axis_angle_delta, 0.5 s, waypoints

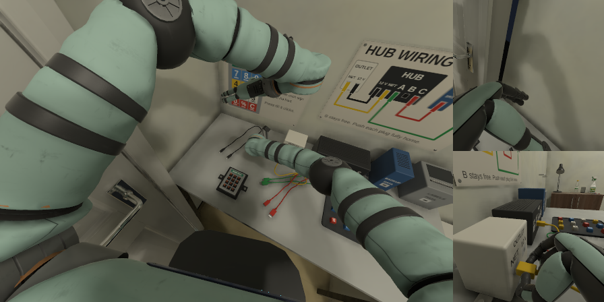R 581 -170 40, 63 -33 -70, -41 -91 6, 5, tips 12 27 90, 15 51 93, 5 38 52. L 539 66 357, 77 39 -50, 56 -80 24, 81, tips 13 10 103, 18 -89 104, 3 -90 105. Base. Head 11 49. Camera 103 15 617, 59 13 -80, 19 -98 -1

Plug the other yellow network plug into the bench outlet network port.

right position: 0.3 -0.2 -0.1; rotation: 0.05 -0.04 -1.00 1.6; gripper: 0.0; thumb: 0.6 2.5 -1.8; index: 0.6 -2.5 -2.1; middle: 0.0 0.0 0.0
left position: 0.3 0.0 -0.2; rotation: 0.77 0.64 0.00 0.1; thumb: 0.0 0.0 0.0; index: 0.0 0.0 0.0; middle: 0.0 0.0 0.0
base: 0.0 0.0 0.0
